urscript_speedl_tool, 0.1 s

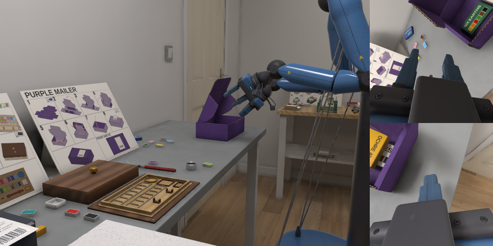R 299 285 1733, -67 72 18, -3 -26 96, 0. L 191 164 1396, -71 55 43, 63 78 4, 43. Base. Camera 361, 0 19 98, 100 0 0

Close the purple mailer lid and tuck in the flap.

speedl(in_tool([0.076, 0.052, 0.107, 0.63, -0.32, 0.83]), a=5) # right
rq_move(255) # right
speedl(in_tool([0.117, -0.131, 0.024, -0.41, -0.28, 0.93]), a=5) # left
rq_move(130) # left
set_base([0.000, 0.000, 0.00])
